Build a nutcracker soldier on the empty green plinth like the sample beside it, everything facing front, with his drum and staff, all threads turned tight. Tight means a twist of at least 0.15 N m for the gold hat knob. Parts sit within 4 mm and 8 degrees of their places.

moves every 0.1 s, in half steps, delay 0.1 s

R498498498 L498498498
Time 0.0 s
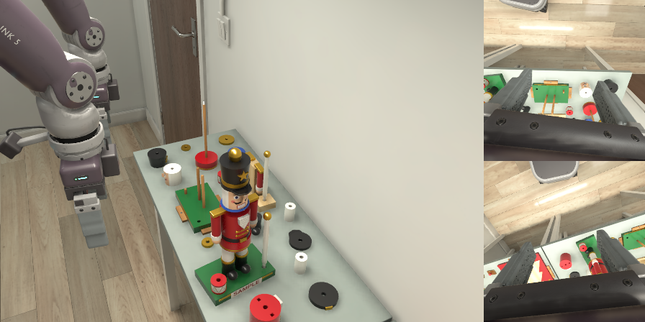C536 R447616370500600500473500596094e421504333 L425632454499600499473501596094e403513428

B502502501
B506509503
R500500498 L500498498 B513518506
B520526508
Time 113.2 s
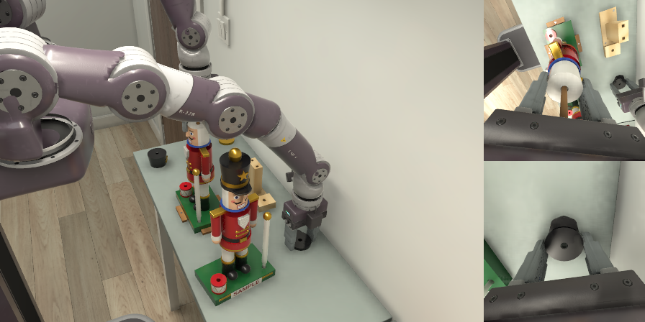C536 R539696434499600500588501548055e494590413 L477633462498600500600502494049e441516465

R462412504500470500500
R442406503500460502500 L496494500
R432402503500454502500 L494470500
R430400504498454502500 L496450506
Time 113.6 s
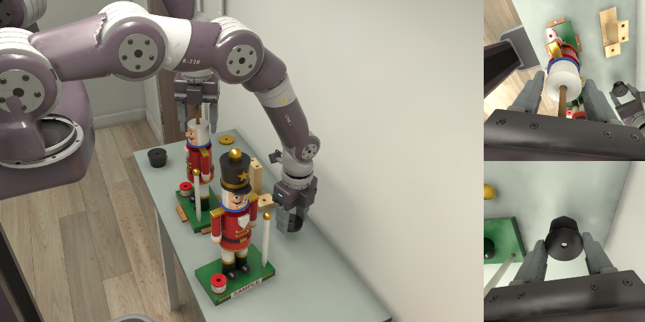C536 R533681434500600501577500564055e496565417 L477633462498600500600502494060e441515465

R432402503498454502500 L500468532500496498500
R432402505500452502500 L503504564500490500500
R434404505500452502500 L506536586500488500500
R436404507498454502500 L509554594502486500500
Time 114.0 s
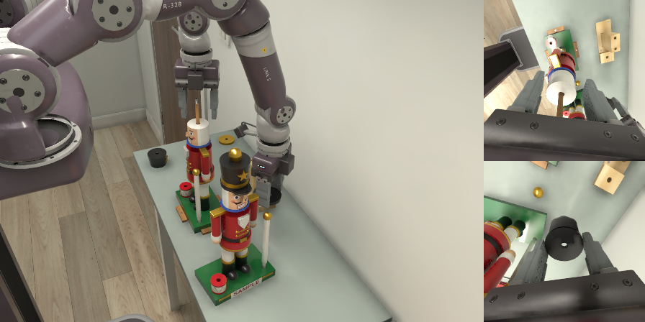C536 R517658435501600501547499588055e490540419 L477629471498600500600502499060e439512469

R434404505498454504500 L509560596502486498500
R434404503498452502500 L507560596502486498500
R432402503500452502500 L505560598502484498500
R432404503500454502500 L507560596502484498500
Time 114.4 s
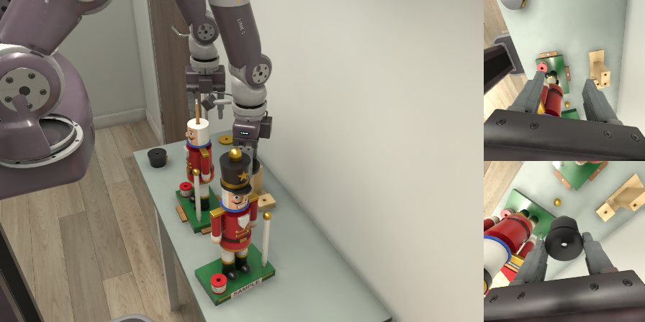C536 R506641436500600500519500598055e479520418 L479640489498600500600502507060e445522482

R431406512498452502500 L507562598502486498500
R433412523498452502500 L507562596502486500500
R434422541498454502500 L507568590502484500500
R435432561500454502500 L506574580504486498500
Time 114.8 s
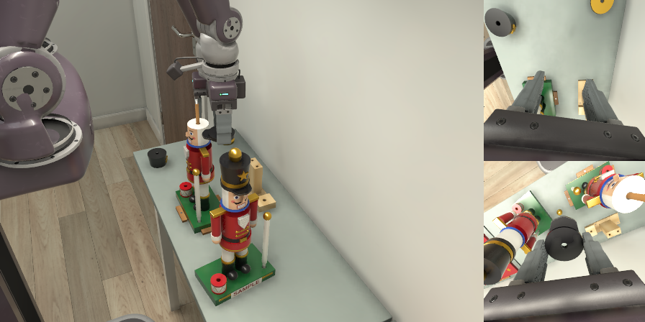C536 R491619440500600500480500598055e464504415 L481655512498600499598502520060e449535496

R440450577500454502500 L503572552504488498500
R446466587500454502500 L501560524502490498500
R460480576500462502500 L500534506
R473490559502472502500
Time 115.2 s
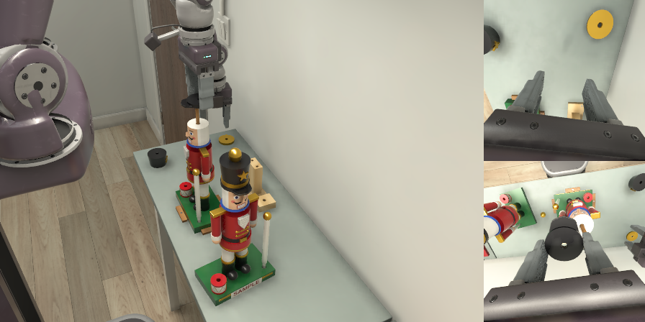C536 R479610457500600499450501586055e452499419 L482669521499600499596501528060e451550504

R486496533502484502500
L500498496
hold
hold
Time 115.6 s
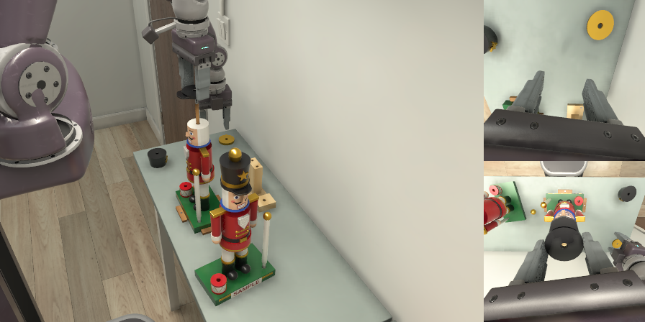C536 R476609463499600500441500581055e451500423 L482669521499600500596501528060e451552504

R498498498
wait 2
R498498496
L500498496
hold
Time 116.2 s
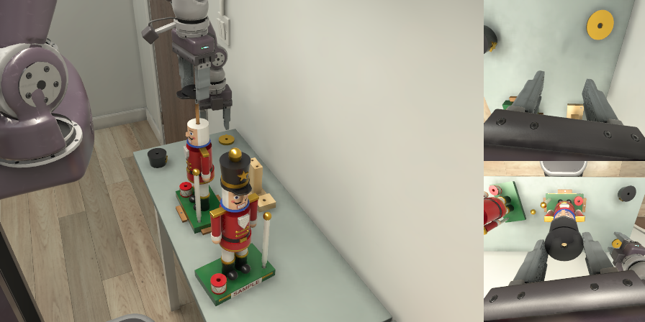C536 R476609463499600500442500581055e451500423 L482669521499600500596501528060e451552504

hold
R500500498
R500504500
R502514502500498498500
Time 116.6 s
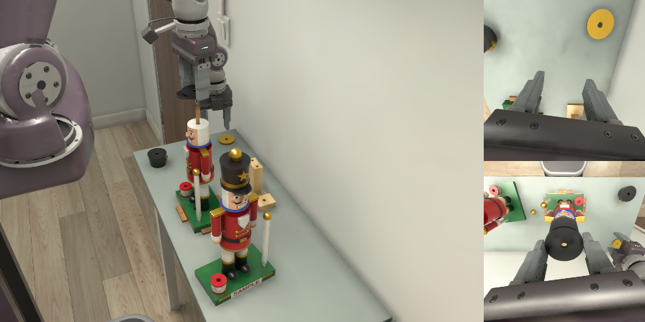C536 R476609463499600500442500581055e451500423 L482669521499600500596501528060e451552504

R504520502
R502520500
R500520498
R498524498
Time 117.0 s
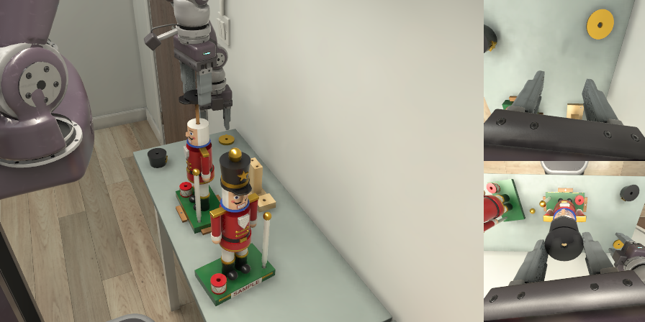C536 R477613463500600499441500581055e452502425 L482669521499600500596501528060e451552504

R498540498
R498558498
R498560498
R500544498
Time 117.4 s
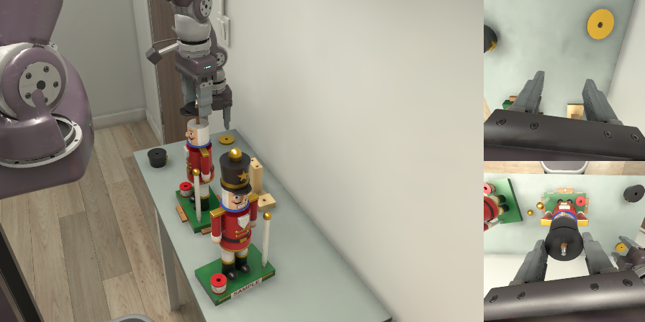C536 R477620463500600499441500581055e455507429 L482669521499600500596501528060e451552504

R498526498
hold
hold
hold
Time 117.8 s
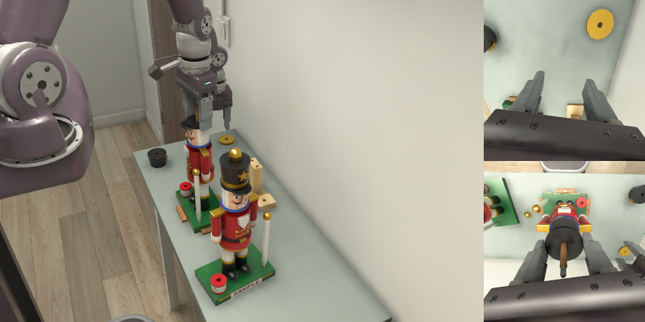C536 R477629464500600499441500581055e457511432 L482669521499600500596501528060e451552504

hold
R500498498500498500511 L505502516498492498500
L512510533496480498511
R498498498500500500500 L519532551492466496500
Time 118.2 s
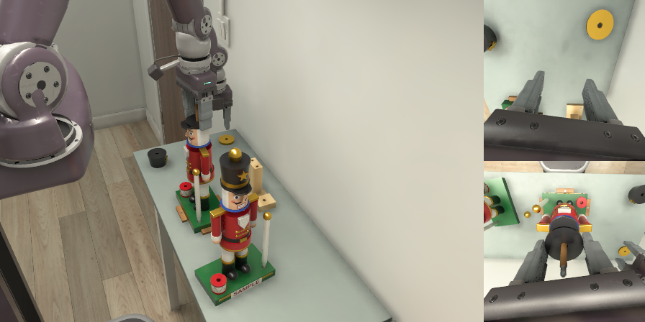C536 R477629463500600499440500580060e457511432 L483670522500600500595500530060e451553505

R498494498 L525554565488458495500
R498472498 L526564569488454493500
R496450494500496500500 L528562569489454491500
R487448475500472500500 L523550555493462490500
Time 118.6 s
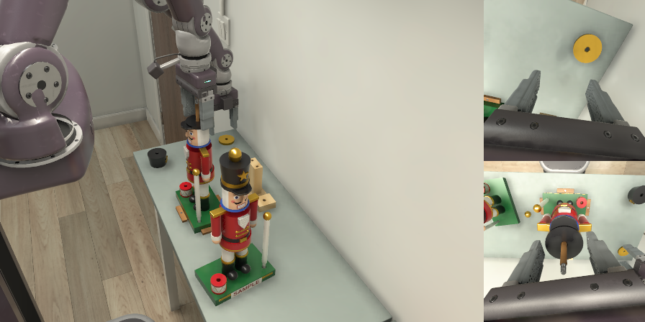C536 R477628463500600499440500580066e456510431 L487678533503600493586502552071e448570513

R476460453500446500477 L514536537496472492500
R469480434500432502500 L507516518500484494500
R466496426500426502500 L502504504
R476510421500422500500 L502498500
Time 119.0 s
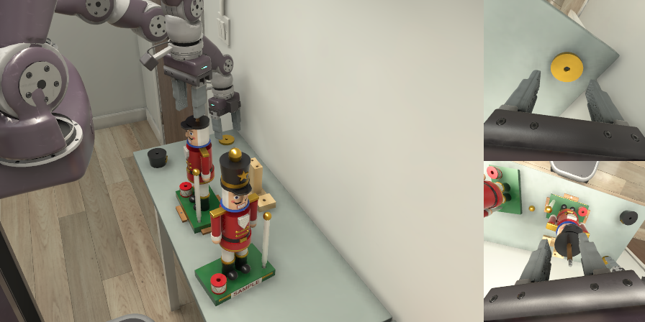C536 R473618456500600500418500557043e452502423 L491688544510599489570501572071e444587517

R490520424498422500500 L500498498500500500500
R513534437498424500500
R536546454498424500500
R550554467498424500500
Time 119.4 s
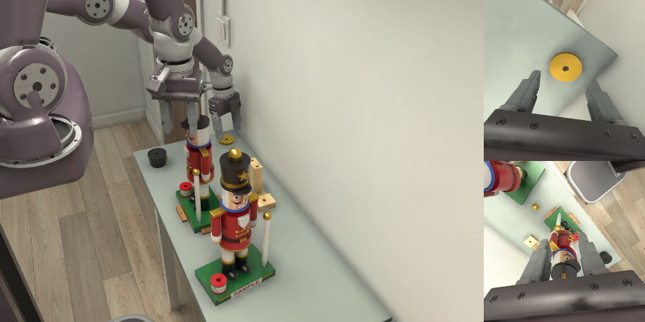C536 R471622441500600500400500503043e453501418 L492688544510599489569501572071e444587517

R555554479498424500500
R555556485500424498500 L498498498
R556558489500424498500
R550562491500424498500
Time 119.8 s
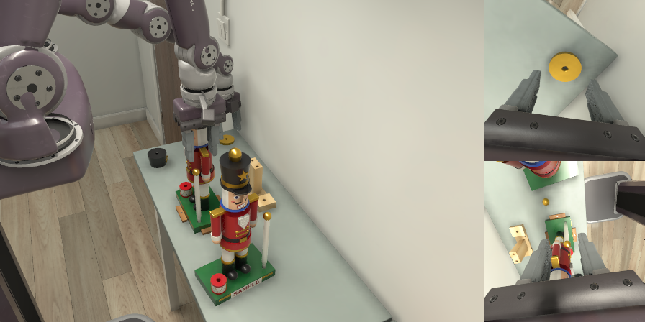C536 R481633436499600499410499456043e466510420 L492688544510599489569501572071e444587517

R544568492500426500500
R538576492500440500500
R532584494500458498500
R526594497500476498500
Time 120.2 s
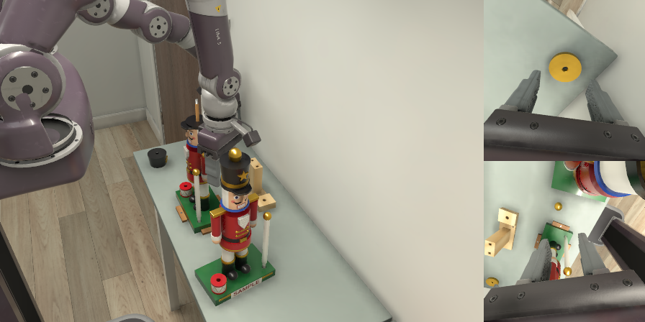C536 R492649434499600499450498414043e477524423 L492688544510599489569500572071e444587517

R522602497
R516608497
R510604497
R506586498
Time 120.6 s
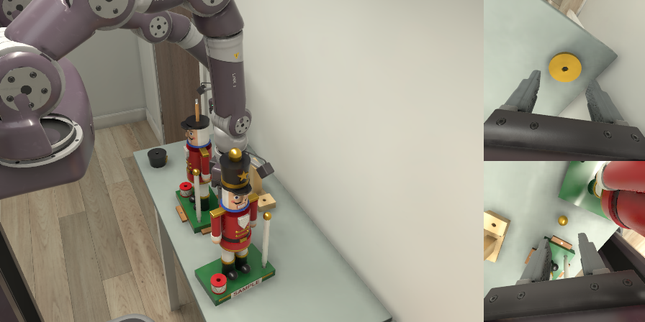C536 R497671434499600498459498409043e485544426 L492689544510599489569500572071e444587517

R502562500
R500534500
hold
R500500498502500498500
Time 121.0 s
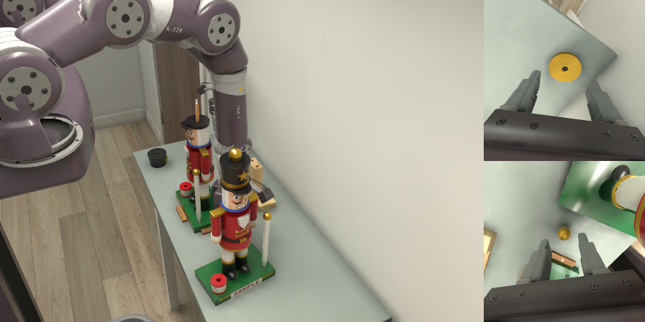C536 R497685434499600498459498409043e487558427 L492689544510599489569501572071e444587517

hold
hold
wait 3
L498496496
hold
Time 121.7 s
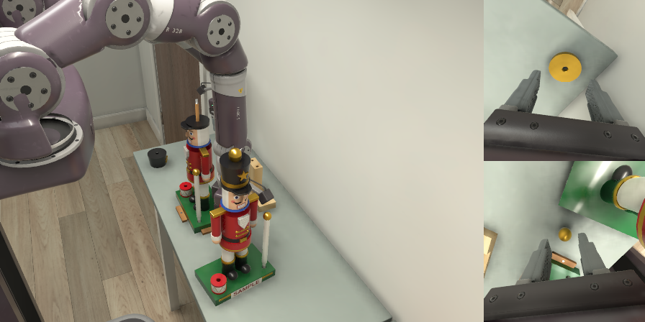C536 R497685434500600499459499409043e487558426 L492689544510599489569501572071e444587517

R498498498
hold
hold
L498510496
L498524496502500500500
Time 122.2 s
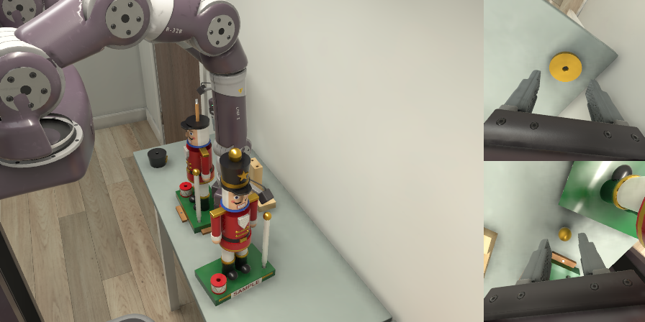C536 R497685434500600499459499409043e487558426 L492689544510599489569500572071e444587517

L498528496
L498524498e489544489
L498516498e492534492
L498508496e494522494
